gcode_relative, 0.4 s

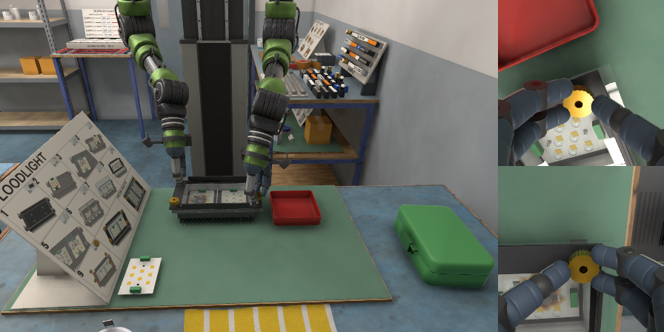R 381 -92 854, -7 0 -100, -99 -9 7, 15, tips 0 -16 144, 12 16 146, -12 15 145. L 480 130 855, -6 3 -100, 88 -48 -7, 15, tips 0 17 144, 12 -15 146, -12 -15 146. Base. Camera 1183 70 1347, -87 4 -50, 5 100 1

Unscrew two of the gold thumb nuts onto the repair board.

T1 G91 G1 X0.2 Y-7.3 Z16.1 A-0.2 B0.0 C-22.0 S0.3
T2 G91 G1 X-9.4 Y30.4 Z15.7 A0.0 B0.2 C-20.2 S0.5
